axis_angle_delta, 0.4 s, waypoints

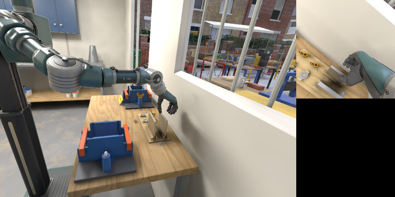R 703 -256 140, -2 10 -99, 99 15 -1, 33, tips 16 23 125, 21 71 125, 4 71 125, -12 71 122, -28 73 109. Base. Camera 436 -885 478, 24 89 -38, 97 -24 6

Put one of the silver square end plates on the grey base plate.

position: -0.1 -0.1 -0.3; rotation: 0.60 -0.32 -0.74 0.4; gripper: 3.2; thumb: 0.0 0.0 0.0; index: -0.1 0.0 0.0; middle: 0.0 0.0 0.0; little: 0.0 0.0 0.0
base: 0.0 0.0 0.0
